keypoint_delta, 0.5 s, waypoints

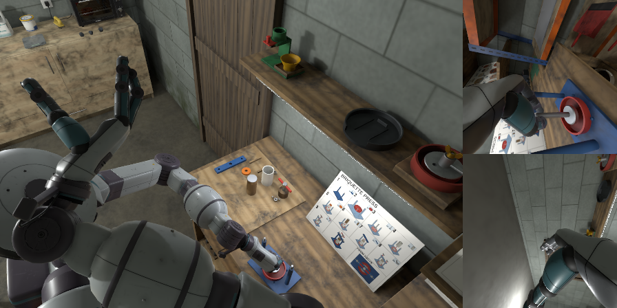R -249 284 437, -36 -60 72, 88 5 48, 119, tips 21 -14 152, 30 130 154, 6 130 155. L 171 1197 541, 53 74 41, -64 3 77, 0, tips 22 -42 153, 25 -71 155, 9 -55 79. Base. Camera 1331, -1 73 68, 100 1 0

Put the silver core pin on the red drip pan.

R499500500501499500501500499t500500500 L501513500504499496498499503t502487496i501512496m500501501 B500500500
